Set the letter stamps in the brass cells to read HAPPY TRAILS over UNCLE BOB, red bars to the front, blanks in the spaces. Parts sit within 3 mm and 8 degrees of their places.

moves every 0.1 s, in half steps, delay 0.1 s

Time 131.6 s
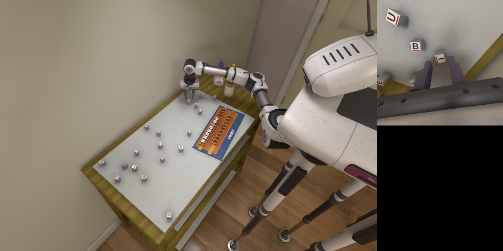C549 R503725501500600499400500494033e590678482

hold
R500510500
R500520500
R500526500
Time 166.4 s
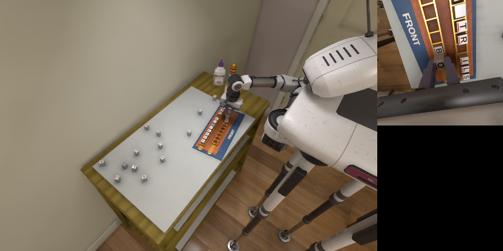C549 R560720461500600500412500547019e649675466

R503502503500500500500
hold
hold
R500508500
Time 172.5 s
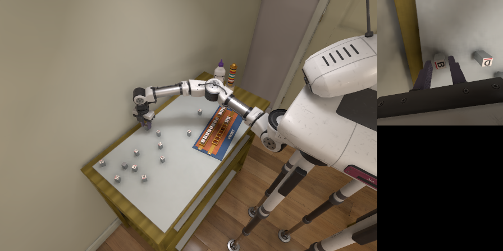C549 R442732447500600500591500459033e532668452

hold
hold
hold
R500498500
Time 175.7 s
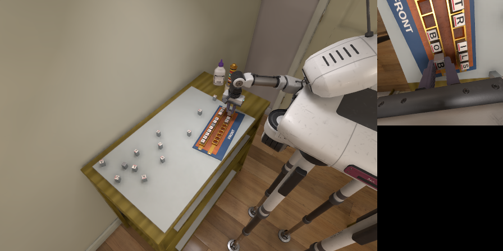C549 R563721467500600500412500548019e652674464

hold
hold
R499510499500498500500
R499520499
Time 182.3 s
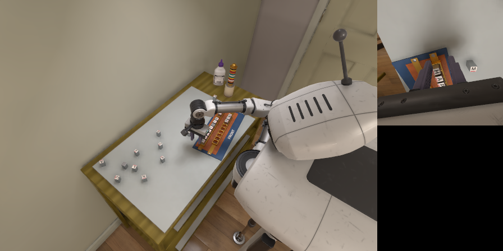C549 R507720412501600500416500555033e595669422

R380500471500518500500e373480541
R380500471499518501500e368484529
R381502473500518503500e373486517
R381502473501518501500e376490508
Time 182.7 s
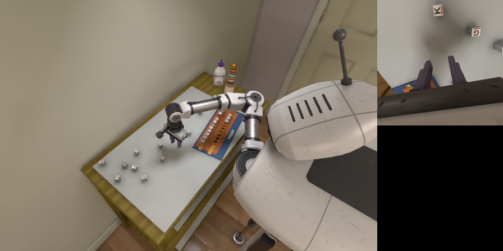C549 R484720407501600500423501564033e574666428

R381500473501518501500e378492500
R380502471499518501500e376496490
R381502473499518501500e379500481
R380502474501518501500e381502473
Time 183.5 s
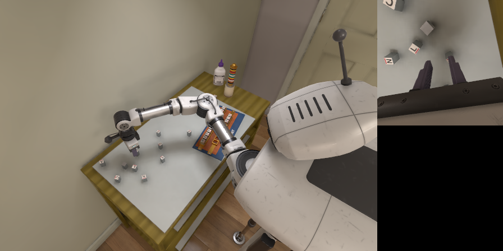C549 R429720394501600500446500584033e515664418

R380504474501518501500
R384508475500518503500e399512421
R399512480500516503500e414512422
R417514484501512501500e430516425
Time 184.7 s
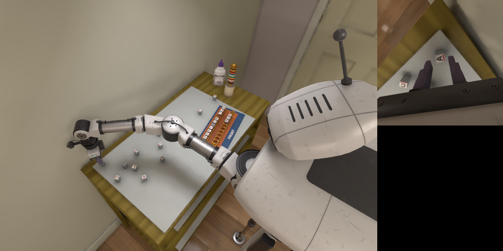C549 R395725387500600500461500592033e485670392

R501524501
R500530500
R500528500
R500522500
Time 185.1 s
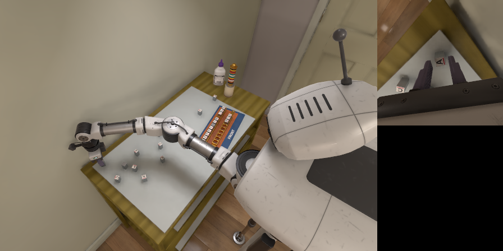C549 R395730387500600500461500592033e485673393

R500514500500500500466
R500508500
hold
hold
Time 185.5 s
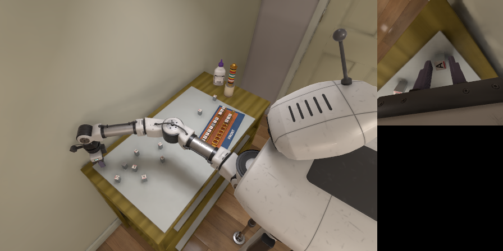C549 R395732387500600500461500592033e485674393

hold
hold
hold
hold
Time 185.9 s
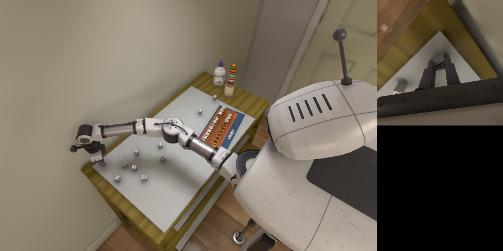C549 R395732387500600500461500592019e485674393

R500496500
R500484500
R501466501500502500500
R515448508500508500500e513466512
R533438517500514500500
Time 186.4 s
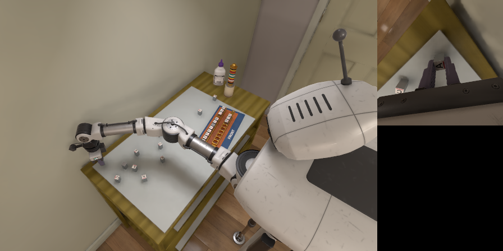C549 R396727387500600500462500593019e486670394

R557448530500524500500
R577468540499536499500
R596484549499546499500e590478579
R610492557499552499500e606476580
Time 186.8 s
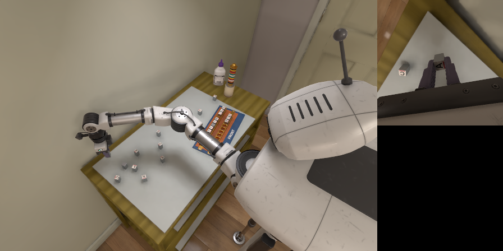C549 R409718394500600500483500599019e501664409

R617496561499554499500e614482574
R619496563499556499500e620482564
R617500561499556499500e620484553
R617500561499556499500e619484541
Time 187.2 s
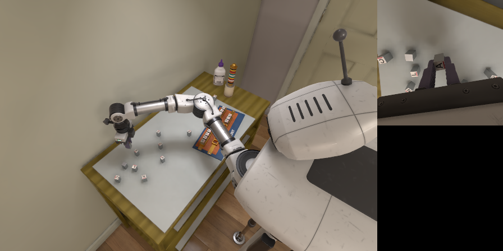C549 R435717407500600500524500597019e527660423

R617500561499556499500e620486531
R617500561500556500500e621486521
R617500561500554500500e621488513
R616500563499554499500e619486503
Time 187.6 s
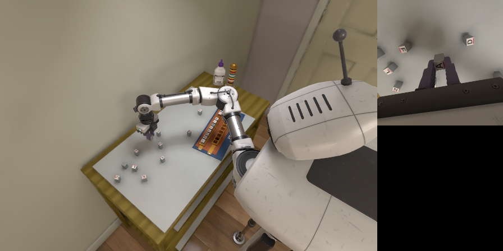C549 R460717420500600501561500579019e553657428

R616500563499556499500e616488495
R617500561499556499500e614494488
R617500561500554500500e611492479
R616500563500554500500e604490473
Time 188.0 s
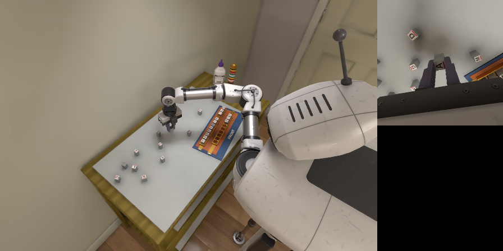C549 R486717433500600500588500548019e578655425

R617500561499554499500e598492467
R617500561499554499500e590494463
R615500561501554499500e583494459
R615500561501554499500e577494457
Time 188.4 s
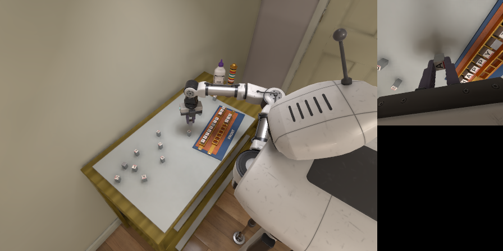C549 R511717446500600499600500509019e599654417

R616502563500554500500e568498459
R613504560500554500500e559502462
R599510552501546499500e545502468
R578514542501536499500e532504477
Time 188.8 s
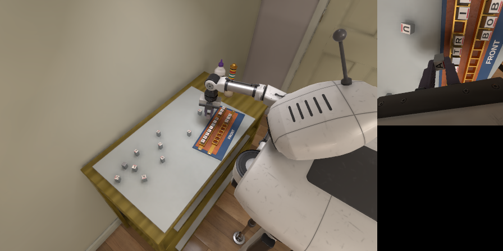C549 R536718459500600500595500468019e612654409

R555516529500526500500e521506486
R533514517500516500500
R515508508
hold
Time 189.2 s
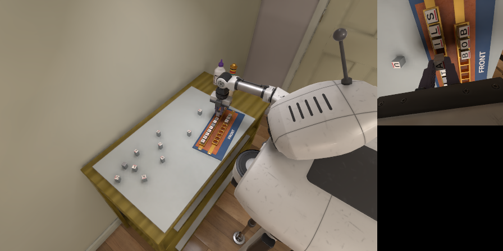C549 R547721465500600500588500453019e615655407

hold
R499508499500500500500
R497518500
R497524500
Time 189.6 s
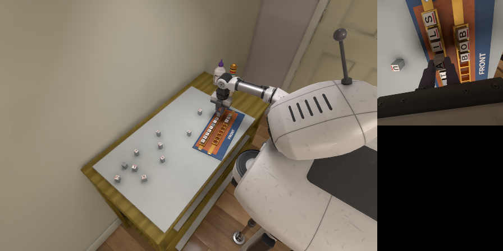C549 R547723465500600500588500453019e615656407

R499522499
R500520500
R500516500
R500514500
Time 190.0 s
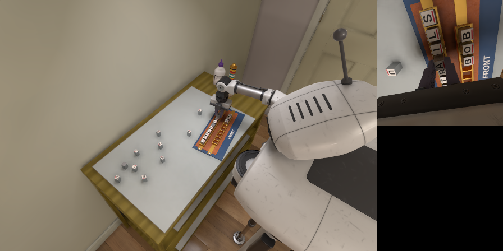C549 R546727465500600500588500453019e615658408

R500514500
R500512500
R500508500500502500514
R500504500
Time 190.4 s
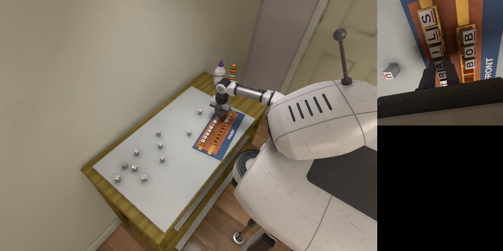C549 R547730465500600500588500452019e615660408

R500502500500500500500
hold
hold
hold
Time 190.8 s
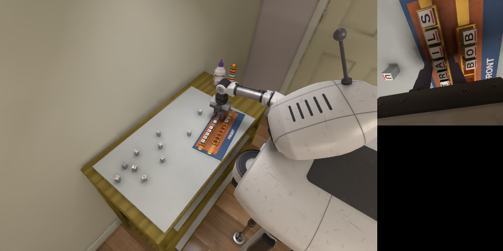C549 R546730465500600500588500452033e615660408

R500496500
R500484500e497486497
R499470499
R487466491
R471468481
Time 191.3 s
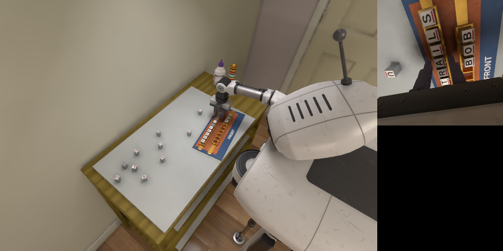C549 R546727465500600500588500452033e615658407

R449478467
R431486454500498500500e472484515
R415492442e463480520
R402496435e450482528
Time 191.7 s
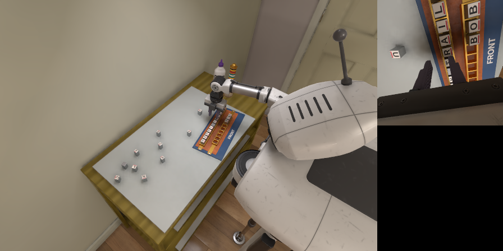C549 R534721456500600500588500453033e609653410

R398500431e446510538
R396500430499498501500e442524542
R396500430e431512540
R398500431500498500500e419496535
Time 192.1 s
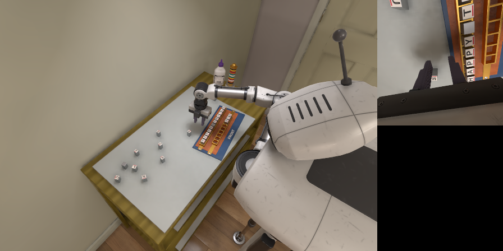C549 R512721442500600500589500454033e596655419

R398500431500498500500e412492531
R398500431e408492527
R398500431499498501500e401494523
R396500430e397496517
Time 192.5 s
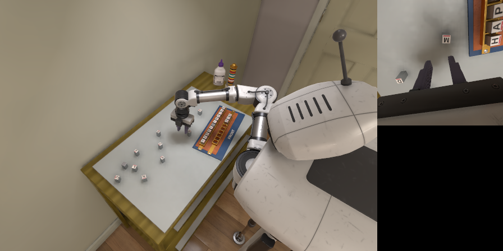C549 R492721429500600500589500455033e581653424

R396500430500498500500e392498512
R398500431e390498505
R396500432e391500498
R396500432500498503500e391502489
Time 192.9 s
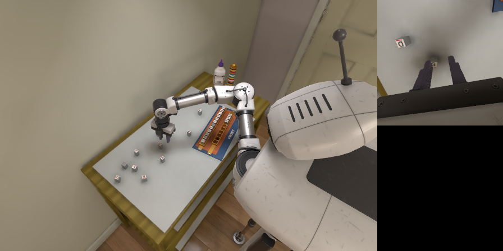C549 R466721412501600500590499456033e551653426

R398500431e390504481
R398500431e388508474
R398502431500498500500e389510467
R401504434e395512461
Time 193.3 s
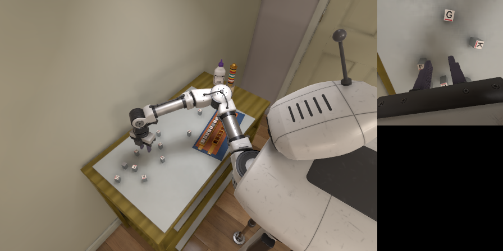C549 R444721397500600500590500457033e526654421

R414510440e411516462
R430516452e429518465
R452516470500498503500e452514475
R471514481
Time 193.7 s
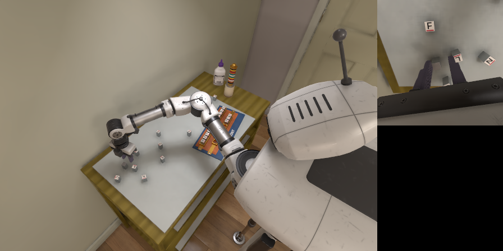C549 R426724385501600500590499457033e510657413

R488508492
hold
hold
hold
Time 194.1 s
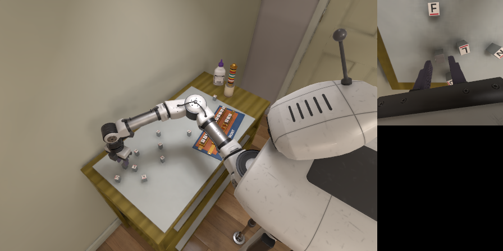C549 R424725384500600500591500458033e508658412

hold
R497510500500502500500
R497520500500504500500
R499526501
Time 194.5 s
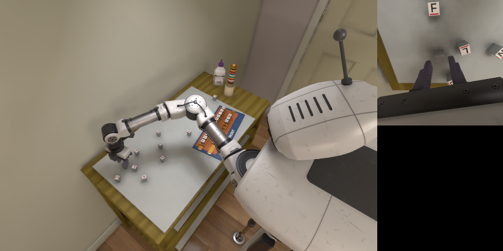C549 R423727384500600500590500457033e508659412

R500524500
R501520499
R500516500500500500467
hold
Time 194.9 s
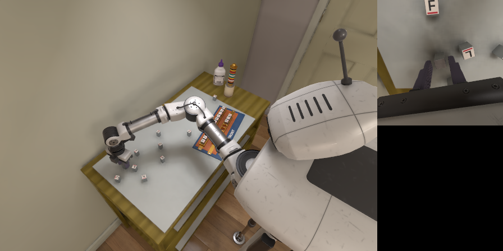C549 R423732384500600500590500456033e508662413

hold
hold
hold
R500500500
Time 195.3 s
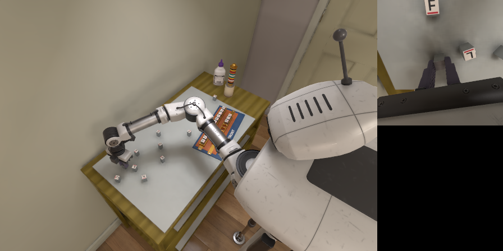C549 R423732384500600500590500456020e508662413

R500498500
R500484500
R501468501500498500500
R515448508500490500500e519470503
R530438514500480500500e533464511
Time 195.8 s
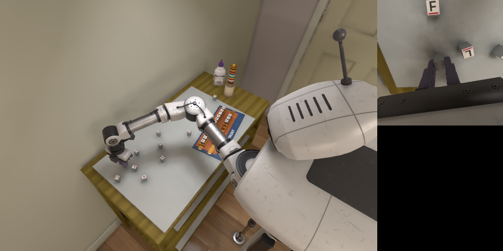C549 R424727384500600500591500458019e509659413

R552450526500466500500e553472524
R574470538500452497500e571486535
R593484550500438497500e591496543
R604490555500428500500e608502545
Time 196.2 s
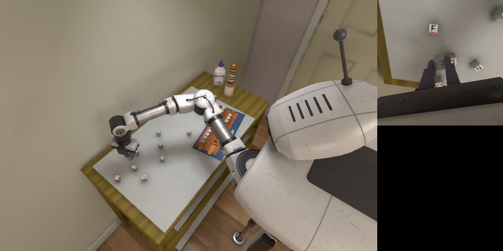C549 R434719389500600500598500480019e519655418

R610494555500424500500e615508540
R612498556500424497500e616514533
R610500557500424497500e616518525
R610500557499424499500e618522516
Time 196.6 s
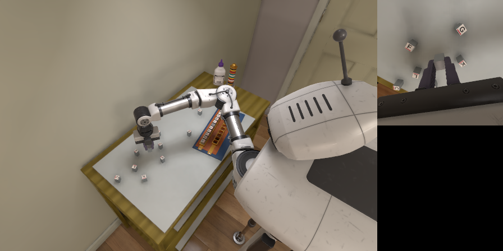C549 R461717403500600500591500541019e550657428

R613500557501424499500e621526507
R613500557501424499500e620528499
R610500557500424497500e620528490
R610502557499424499500e615530481
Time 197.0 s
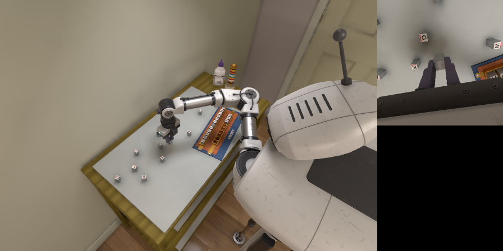C549 R482717413500600500560500580019e571661428

R610502557500424500500e612532472
R610500557501426499500e607532465
R610500557501424499500e600530459
R610500557501424499500e590532455
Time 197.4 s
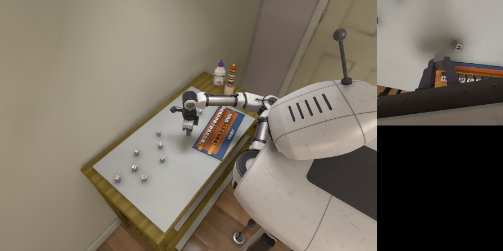C549 R506717425500600500508500600019e595668422

R610500557501424499500e587526449
R610500557501424499500e580498443
R610502557501424499500e574492440
R607504557499426499500e561512448
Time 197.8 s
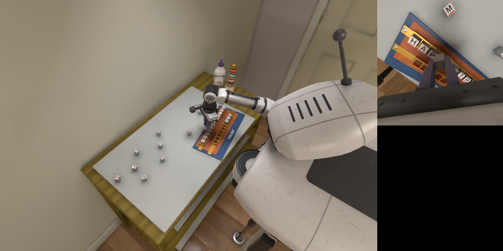C549 R533717439500600500447500585019e619672408

R593510550499434499500e546522458
R575516539501446499500e533518467
R552516526501462499500
R529512516500478500500
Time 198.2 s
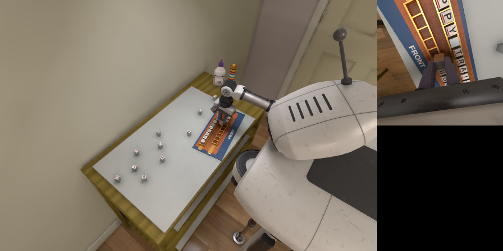C549 R552720448500600500415500553019e627677400

R512508508500490500500
R503504503
hold
hold
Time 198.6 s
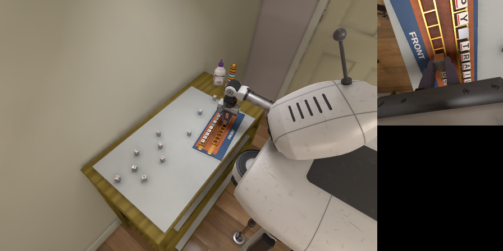C549 R555721450500600500412500547019e627678399

R500508500
R500518500
R501522499
R501522499
R500520500
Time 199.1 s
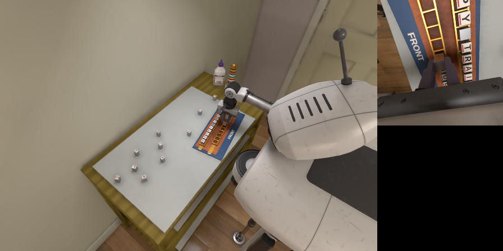C549 R555725450500600500412500547019e627680399

R500516500
R500514500
R500514500
R500512500
